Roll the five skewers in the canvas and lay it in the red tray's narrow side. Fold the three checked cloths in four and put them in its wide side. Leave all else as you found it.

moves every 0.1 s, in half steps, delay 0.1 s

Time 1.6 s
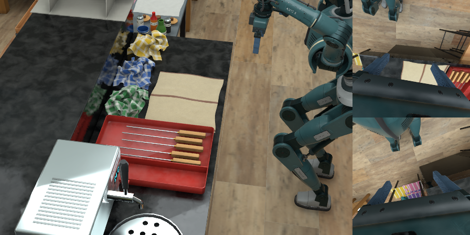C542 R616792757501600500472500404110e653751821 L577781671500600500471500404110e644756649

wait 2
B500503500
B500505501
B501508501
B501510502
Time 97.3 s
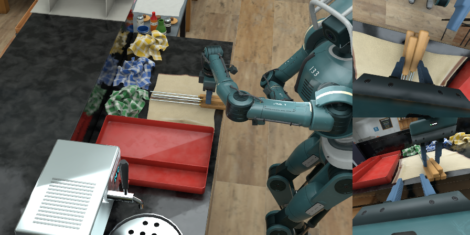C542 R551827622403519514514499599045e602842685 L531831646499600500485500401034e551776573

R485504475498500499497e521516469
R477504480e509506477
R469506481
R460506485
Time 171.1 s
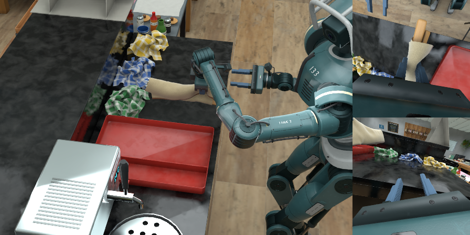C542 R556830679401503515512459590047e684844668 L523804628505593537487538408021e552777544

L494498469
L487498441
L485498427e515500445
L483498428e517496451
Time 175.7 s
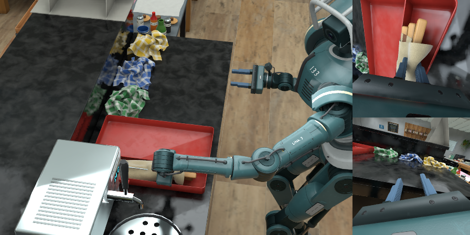C542 R556830679401503515512459590047e684844668 L494828545507583556488556418021e565787518

hold
hold
hold
hold
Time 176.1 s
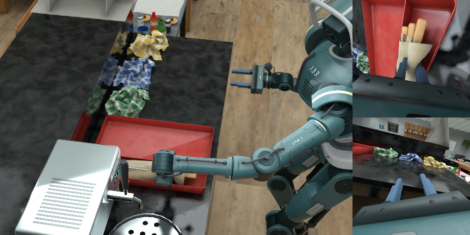C542 R556830679401503515512459590047e684844668 L494828545507582556488557419021e565787518

hold
hold
hold
hold
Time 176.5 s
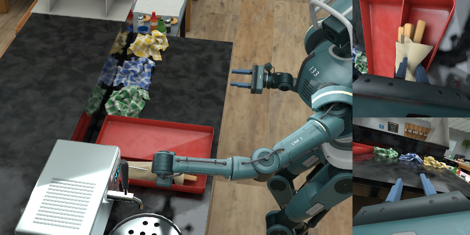C542 R556830679401503515512459590047e684844668 L494829544507583556488556418021e565787518

hold
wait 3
L500496500497500501500
L500490500
L498490499497500501500
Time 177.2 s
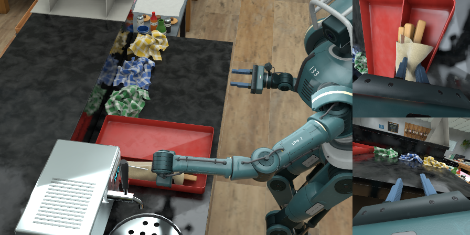C542 R556830679401503515512459590047e684844668 L494829544507584554488555417021e565787518

L499492497496500499500
L501496496494506498500
L501498496492512497500
L501500496492514494500
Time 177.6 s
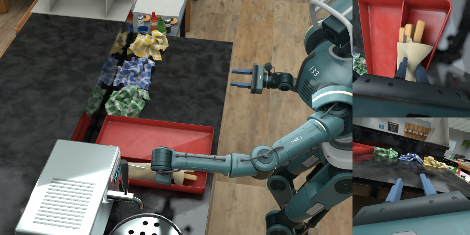C542 R556830679401503515512459590047e684844668 L494828544510585551485552416021e564786519

L502500494490514493500
L503502492492514494500
L503502492492512494500
hold
